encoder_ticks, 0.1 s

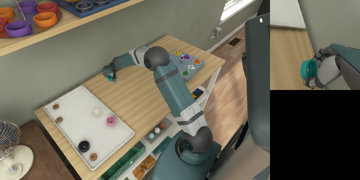R joints 14 43 87 7 -35, 726 -175 87, 9 -38 -92, 97 22 1, 51, tips 15 13 124, 24 79 126, 6 79 125. Torso joints 619. Base. Camera 16 422 898, 45 -53 -72, -78 -63 -2
2209,2541,3034,2126,1653,51,15,13,124,24,79,126,6,79,125,619,0,0,2048

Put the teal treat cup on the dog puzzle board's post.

2262,2517,3064,2125,1649,36,15,24,123,24,73,125,6,73,124,619,0,0,2048
